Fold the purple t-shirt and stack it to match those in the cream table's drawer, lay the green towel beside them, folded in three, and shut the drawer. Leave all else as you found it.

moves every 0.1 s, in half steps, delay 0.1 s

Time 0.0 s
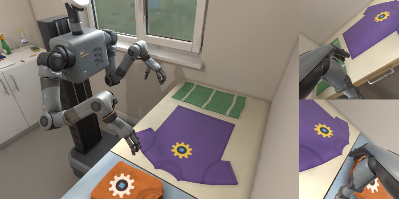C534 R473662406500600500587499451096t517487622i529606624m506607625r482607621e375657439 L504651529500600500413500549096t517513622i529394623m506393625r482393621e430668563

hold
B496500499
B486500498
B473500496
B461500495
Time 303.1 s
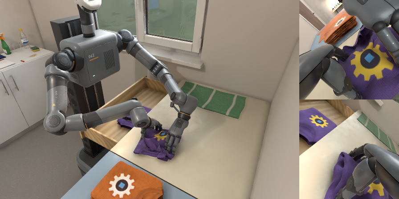C534 R497687444499600498553502585096t517486621i529606623m506607625r482607621e399638411 L527686427496600493554508584094t518509622i528404626m506393625r482393621e513635531

hold
Rt500503500
hold
Rt500502500 Lt500499500
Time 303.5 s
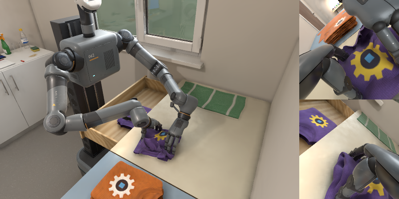C534 R497687444498600498553502585096t517488622i529606623m506607625r482607621e399638411 L527686427496600493554508584094t518509622i528404626m506393625r482393621e512635531

Li500500499
Rt500502501 Li500499500
Li500499500
Rt501503501 Li500501501
Rt501503501
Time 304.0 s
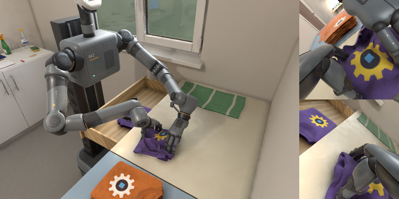C534 R497687444498600498553502585096t517489622i529606623m506607625r482607621e399638411 L527686427496600493554508584095t518509622i528403626m506393625r482393621e512635531

Rt501503501
hold
Li500500499
Rt500503500 Li500499499
Li500498499
Rt500502500 Li500499500
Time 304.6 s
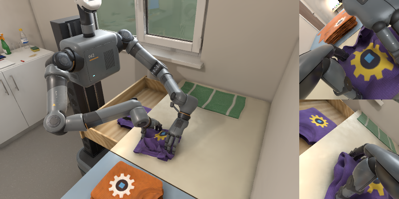C534 R497687444498600498553503585096t518490622i529606623m506607625r482607621e399638411 L527686427496600493554508584095t518509622i528403625m506393625r482393621e512635531

Lt499499500
Rt500501500m500497500 Li500501500
Li500501500
hold
Lt500498501i500502501
Rr500500501 Li500503501
Rm500498501 Li500502501
Rm500499501 Lt500499500
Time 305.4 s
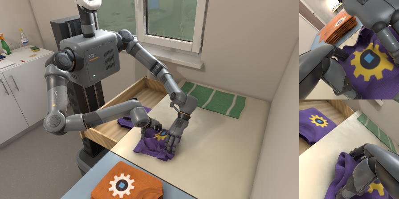C534 R497687444498600498553503585096t518491622i529606623m506606624r482607621e399638411 L527686427496600493554508584094t517509622i528404626m506393625r482393621e512635531

hold
hold
Rr500500499 Li500500499
Li500499499
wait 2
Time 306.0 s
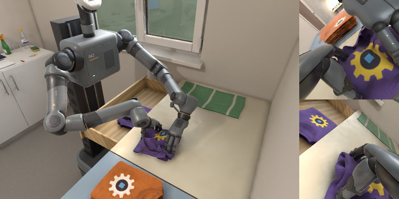C534 R497687444498600498553503585096t518491622i529606623m506607625r482606621e399638411 L527686427496600493554508584095t517509622i528404625m506393625r482393621e512635531

hold
Rm500499500 Li500501501
hold
Rt499501500 Li500502501
hold
Li500501500
